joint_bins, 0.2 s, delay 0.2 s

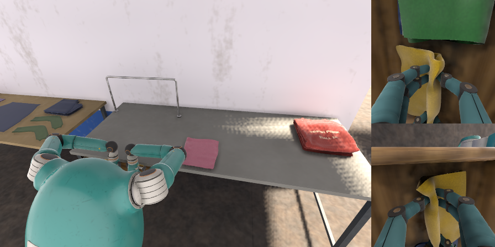R joints 89 23 -77 93 78 -85 -92, 365 55 722, -18 0 -98, -98 0 18, 8, tips 0 -13 144, 12 10 147, -12 14 146. L joints 78 63 -77 117 -100 79 72, 364 187 723, -19 1 -98, 98 0 -19, 7, tips 0 11 144, 12 -14 145, -12 -12 147. Torso joints 416. Base. Camera -334 -500 1683, 80 23 -55, 24 -97 -6

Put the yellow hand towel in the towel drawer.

128 128 127 127 125 129 127 1 128 128 128 128 128 128 128 128 128 128 127 128 126 126 127 127 0 128 128 128 128 128 128 128 128 128 128 128 128 128
